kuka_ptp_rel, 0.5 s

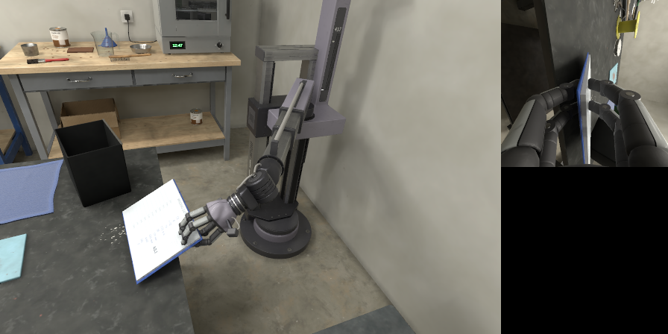R joints 36 131 170 -53 -58 69, 684 -675 865, 2 -86 -51, 1 -51 86, 2, tips 18 -8 143, 18 11 146, -18 11 146, -18 -7 144. Torso joints 661. Camera 1253 -743 1489, -76 32 -56, 35 94 7

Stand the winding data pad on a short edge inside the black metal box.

PTP_REL {A1 0.03, A2 0.1, A3 0.1, A4 0.25, A5 0.07, A6 0.00}
GRIP(0.0)
SET_thumb({thumb_x 0.0, thumb_y -1.8, thumb_z 1.9})
SET_index({index_x 0.0, index_y -0.9, index_z -0.7})
SET_ring({ring_x 0.0, ring_y -1.0, ring_z 0.8})
SET_torso({t1 50.6})
